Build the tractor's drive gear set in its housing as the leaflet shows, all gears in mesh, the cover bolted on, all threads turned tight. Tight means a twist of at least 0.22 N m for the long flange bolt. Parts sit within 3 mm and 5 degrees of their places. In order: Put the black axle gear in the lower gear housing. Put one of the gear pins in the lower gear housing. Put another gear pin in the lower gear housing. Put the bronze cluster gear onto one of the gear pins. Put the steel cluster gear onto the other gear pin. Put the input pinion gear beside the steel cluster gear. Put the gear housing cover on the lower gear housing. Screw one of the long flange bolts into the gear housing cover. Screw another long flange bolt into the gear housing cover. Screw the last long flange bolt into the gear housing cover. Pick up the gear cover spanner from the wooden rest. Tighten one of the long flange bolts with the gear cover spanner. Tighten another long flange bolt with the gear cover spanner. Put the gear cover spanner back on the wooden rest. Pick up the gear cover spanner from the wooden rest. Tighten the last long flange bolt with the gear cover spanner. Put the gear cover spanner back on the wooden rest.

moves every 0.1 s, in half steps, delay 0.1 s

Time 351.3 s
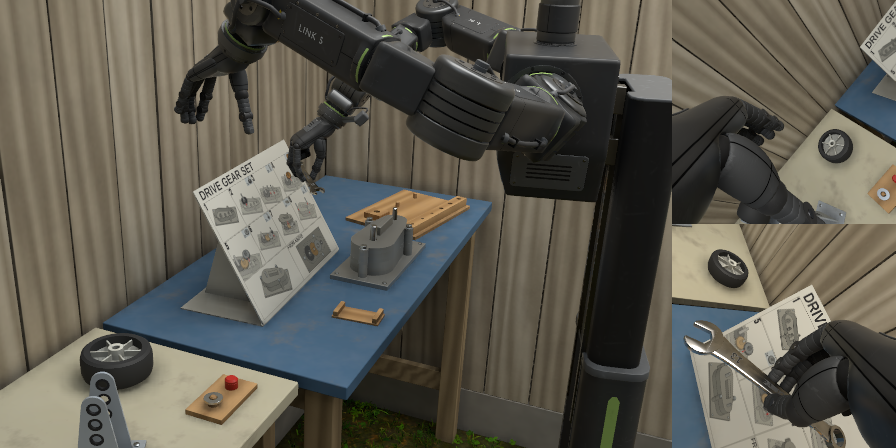C522 R488629633500600500406500467008t512529604i520550605m505549606r491536547l482535542e558557692 L462572518500600500580500440081t513510603i518411604m503410605r489410602l476412586e536551460

R520526501499448501500e511524509
R518528500499448501500e505522506
R520528498499448501500
R518528500499448501500
R521526500499448501500
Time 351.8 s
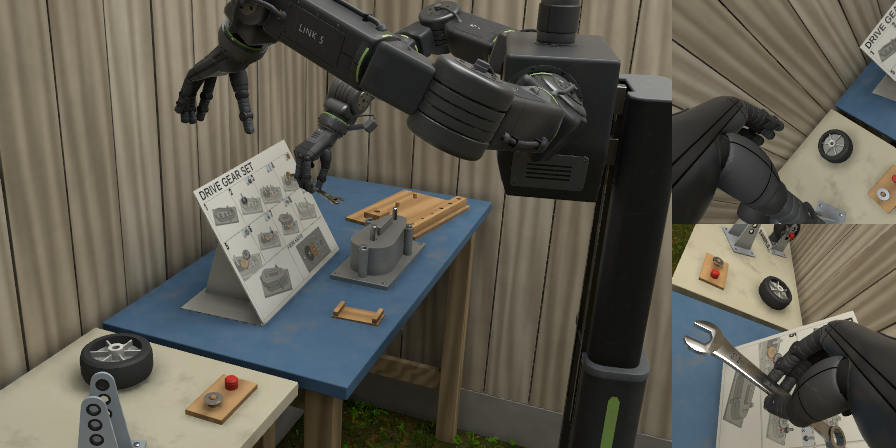C522 R492635633500600499423499436008t512529604i520550605m505549606r491536547l482535542e560561694 L462571518500600500580500440081t513510603i518411604m503410605r489410602l476412586e536551460

R520526501499448501500
R521526500500448503500t500516494
R520528498500448503500
R520528498499446501500
R520528498499446501500
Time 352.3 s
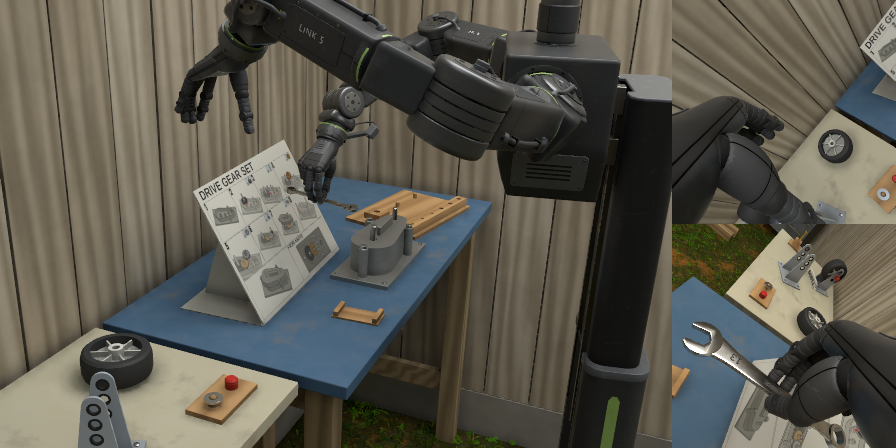C522 R495640632499600499450498414008t511529604i520550605m505550606r491536547l482535542e560567695 L462571518500600500580500440081t513510603i518411604m503410605r489410602l476412586e536551460

R520528498499446501500
R520528498499448501500
R521528500499448501500e481524488
R520528501499448501500
R520526501500448500500
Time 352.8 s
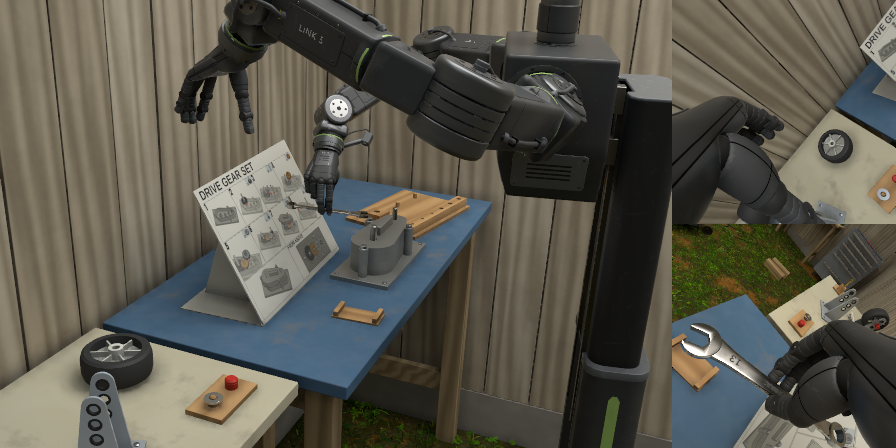C522 R498646632499600498480498402008t511529604i520550605m505550606r491536547l482535542e558574693 L462571518500600500580500440081t513510603i518411604m503410605r489410602l476412586e536551460

R518526500500448500500
R520526498500448500500t503516494i498491496
R520528498499448501500
R521528500500448503500
R520528501500448503500e470516476
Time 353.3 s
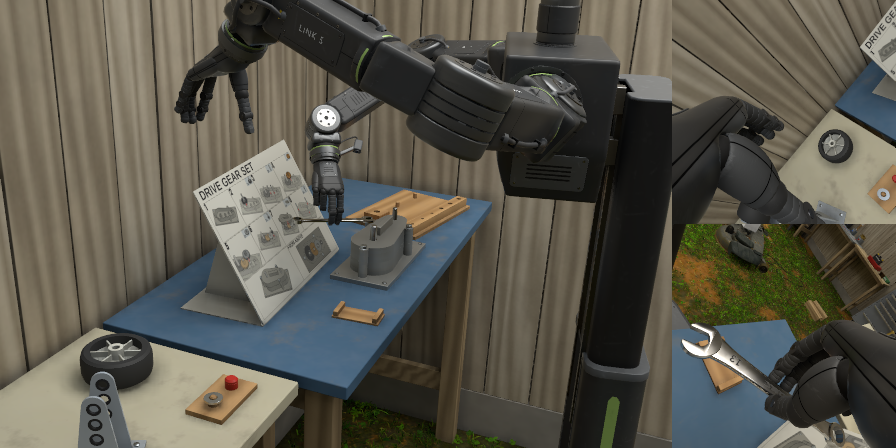C522 R502652632500600497519497402008t511528604i519549605m505549606r491536547l482535542e553579690 L462571518500600500580500440081t513510603i518411604m503410605r489410602l476412586e536551460

R520528498500448500500e467512473
R518528500500448500500e462504470
R518526500500448500500
R518526500500448500500
R521526500500448500500
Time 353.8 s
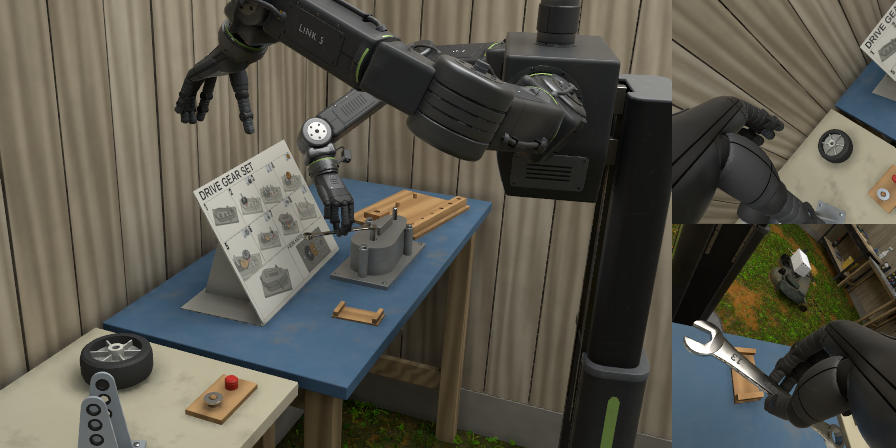C522 R505658632500600496553497415008t512528604i519549605m505549606r491536547l482535542e547581685 L462572518500600500580500440081t513510603i518411604m503410605r489410602l476412586e536551460

R521528500500448500500e469510469
R521528500500448503500e465500467
R518528500500448503500e461494463
R518528500500448503500e465496464
R518528500500448500500e465498461
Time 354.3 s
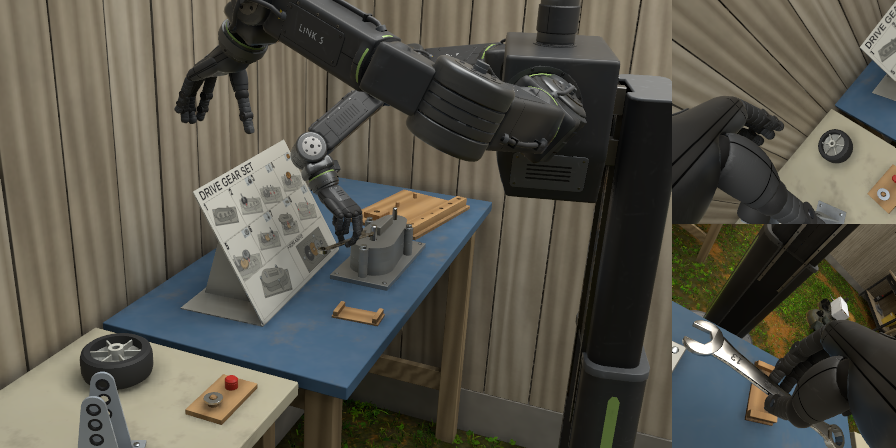C522 R509663632501600496577497436008t512528604i519549605m505549606r491536547l482535542e542582679 L462571518500600500580500440081t513510603i518411604m503410605r489410602l476412586e536551460

R517530501500450500500e467496460
R514534501500464500500e469504463
R510538502500478500500
R507530502
R504518502
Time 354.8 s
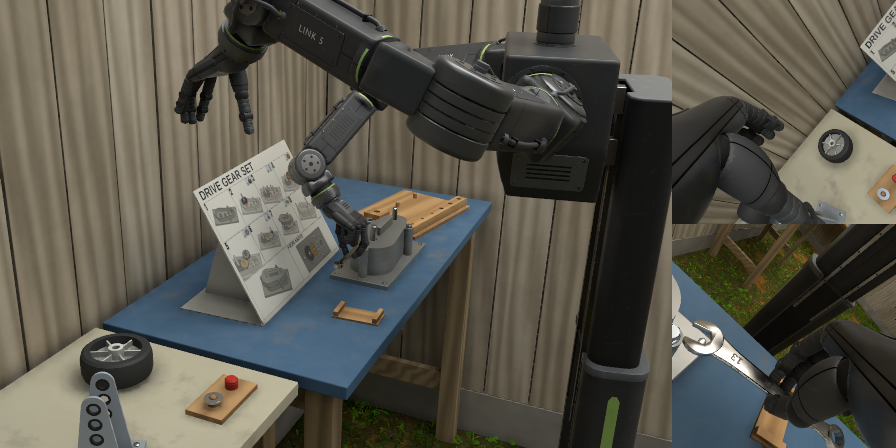C522 R512670632502600496593497464008t512528604i519549605m505549606r491536547l482535542e536583673 L462572518500600500580500440081t513510603i518411604m503410605r489410602l476412586e536551460

hold
hold
R503500500501500501500
hold
hold
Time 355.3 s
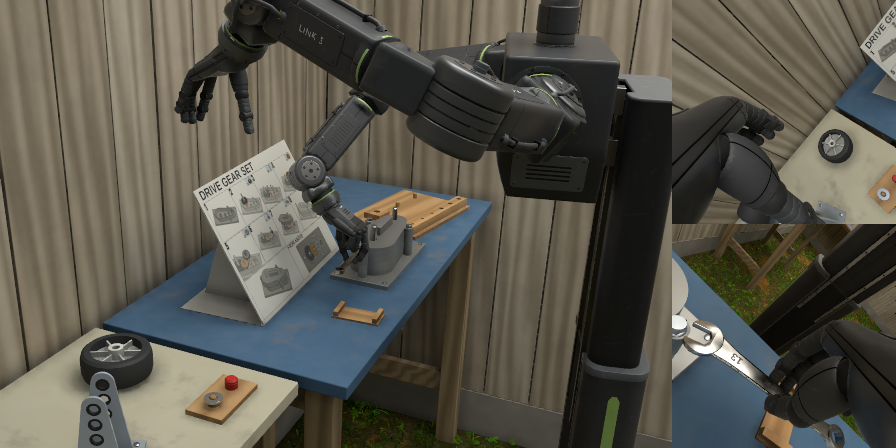C522 R512673632502600496594497466008t512528604i519549605m505549606r491536547l482535542e535584672 L462571518500600500580500440081t513510603i518411604m503410605r489410602l476412586e536552460

R501500501501502501500
R503502503503504500500
R503504503504506502500
R503506503504506502500
R501504504
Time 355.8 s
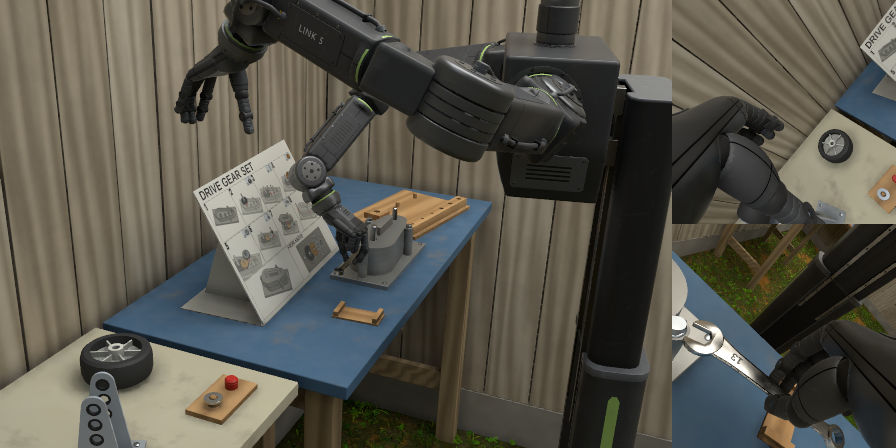C522 R512673632501600497593498464008t512528604i519549605m505549606r491536547l482535542e535584672 L462572518500600500580500440081t513510603i518411604m503410605r489410602l476412586e536552460

hold
R503500506501502501500
R503498506t501516494i499492497
R504498507
hold
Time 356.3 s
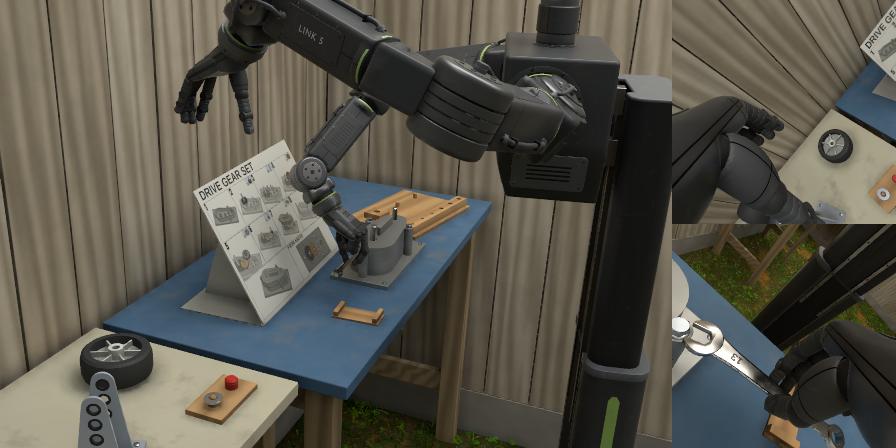C522 R512674633500600499593499462008t512528604i519549605m505549606r491536547l482535542e536584672 L462572518500600500580500440081t513510603i518411604m503410605r489410602l476412586e536552460

R504498507
R504498507
R504500510
R504500510
hold
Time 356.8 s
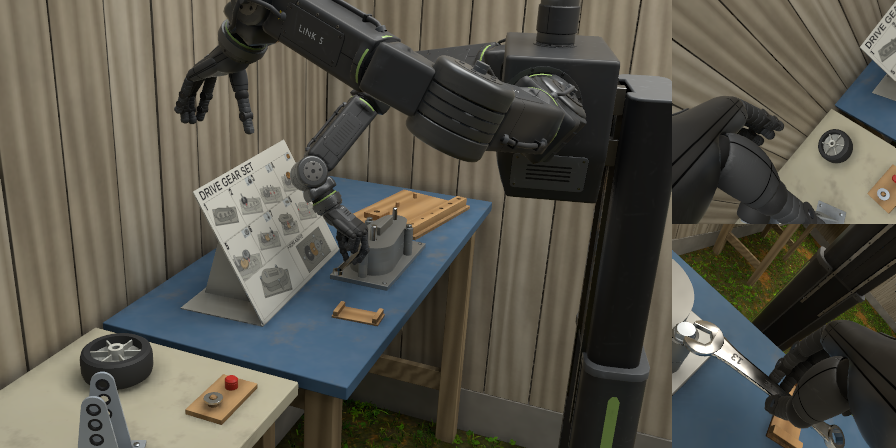C522 R512674634500600499593500462008t511528604i519550605m505549606r491536547l482535542e536584673 L462572518500600500580500440081t513510603i518411604m503410605r489410602l476412586e536552460

hold
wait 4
R503498503
hold
hold
hold
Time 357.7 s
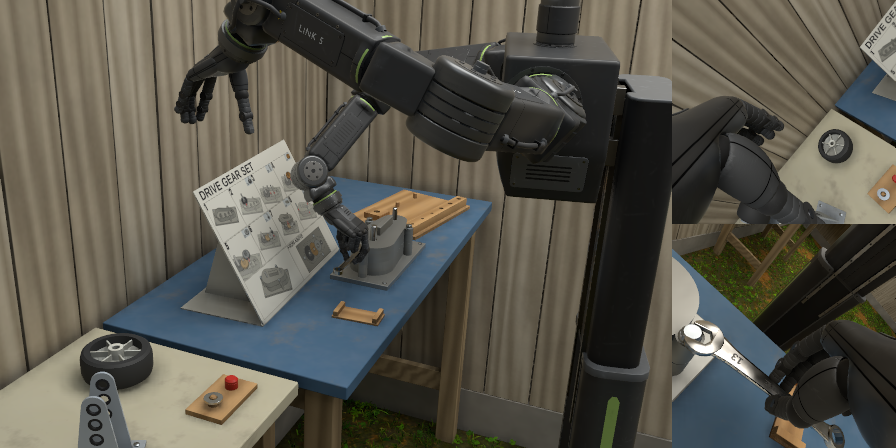C522 R512674635500600499593500462008t511528604i519550605m505549606r491536547l482535542e537584673 L462572518500600500580500440081t513510603i518411604m503410605r489410602l476412586e536552460

R503500506
R504500510
R504500513
R502500511500502500500
R494500511500514500500
R485500513500528500500
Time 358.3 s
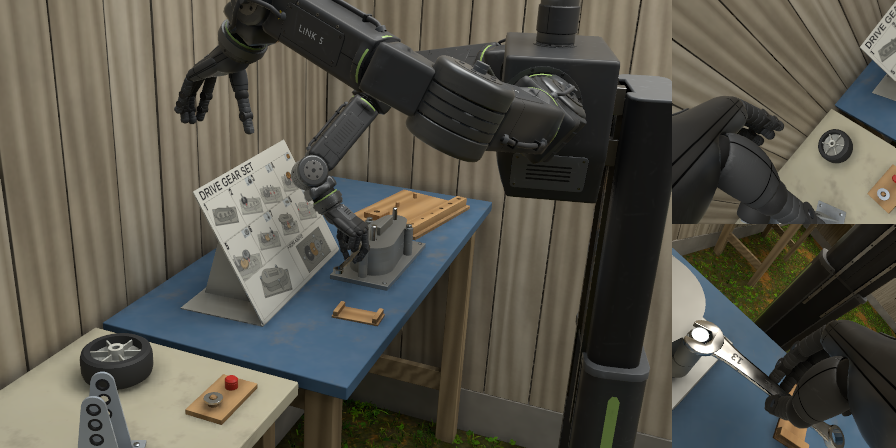C522 R512674636500600499593500462008t511528604i519550605m505549606r491536547l482535542e537584674 L462572518500600500580500440081t513510603i518411604m503410605r489410602l476412586e536552460

R479498516500540500500e508504509
R476498519500544500500t503516495m500491496e508502509
R478498520500548500500
R479498522500546500500
R482498519499542501500
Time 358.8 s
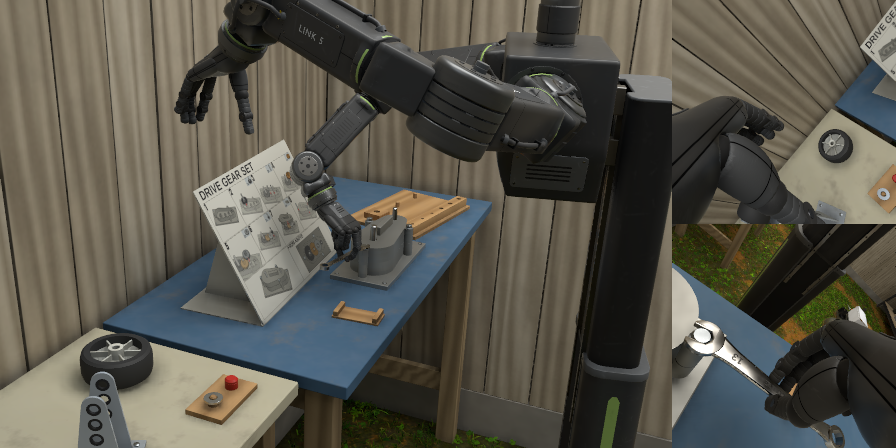C522 R508674639500600499581499441008t511528604i519550605m505549606r491536547l482535542e539585676 L462572518500600500580500440081t513510603i518411604m503410605r489410602l476412586e536551460

R485498519499534501500
R489500518499528501500
R491500517501526501500
R492500515501524501500
R492498515500524500500
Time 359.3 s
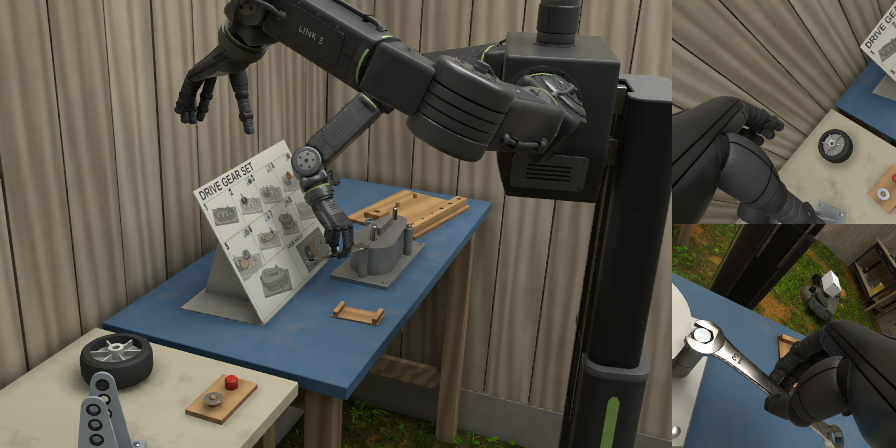C522 R505674642500600499565499424008t512529604i519550605m505550606r491536547l482535542e542586679 L462572518500600500580500440081t513510603i518411604m503410605r489410602l476412586e536551460

R495498512500518500500
hold
hold
hold
hold
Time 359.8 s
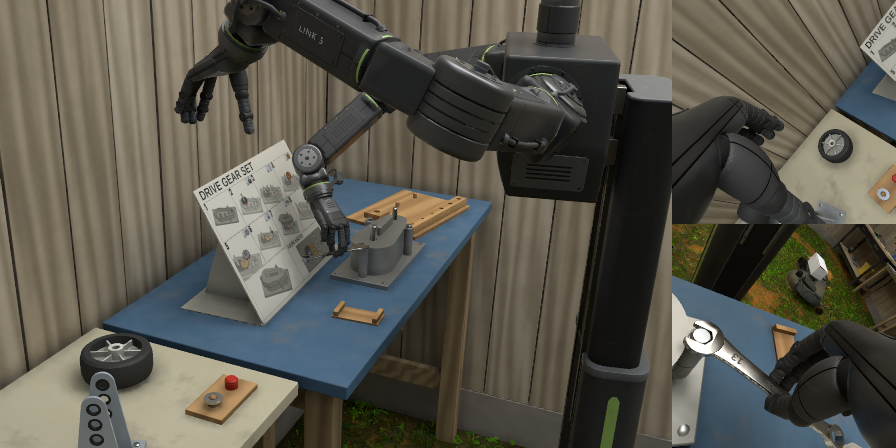C522 R503674643500600499556499417008t512529604i519550605m505550606r491536547l482535542e544586680 L462571518500600500580500440081t513510603i518411604m503410605r489410602l476412586e536551460

R500498508500510500500
R496498514500518500500e505496506
R495498518500524500500e508496509
R495498518501526501500
R495498518501526501500
